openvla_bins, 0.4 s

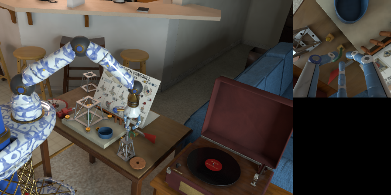R -92 161 1518, -14 83 53, 31 -47 82, 24, tips 0 -20 147, 17 10 146, -17 10 146. Base. Camera 1009, 8 -86 -51

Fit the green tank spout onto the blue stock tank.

128 149 138 129 127 134 42 128 128 128 128 128 128 128 128 128 128 128 128
